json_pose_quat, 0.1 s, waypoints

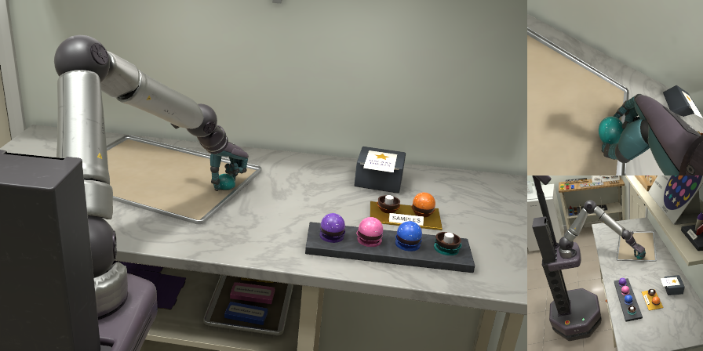R 645 -128 20, 0 0 -100, 89 -46 0, 31, tips 15 14 124, 15 76 125, 6 44 72, -10 40 64, -21 39 58. Base. Camera -783 -416 763, 89 12 -45, 15 -99 4
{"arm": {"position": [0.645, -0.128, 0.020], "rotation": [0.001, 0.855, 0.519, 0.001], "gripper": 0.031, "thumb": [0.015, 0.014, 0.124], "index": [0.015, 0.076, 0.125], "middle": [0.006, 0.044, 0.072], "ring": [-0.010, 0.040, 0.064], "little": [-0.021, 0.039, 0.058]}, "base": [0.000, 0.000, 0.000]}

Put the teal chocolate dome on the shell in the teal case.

{"arm": {"position": [0.645, -0.128, 0.026], "gripper": 0.017, "thumb": [0.016, 0.026, 0.123], "index": [0.016, 0.065, 0.123], "ring": [-0.010, 0.040, 0.062], "little": [-0.021, 0.039, 0.057]}, "base": [0.000, 0.001, 0.001]}
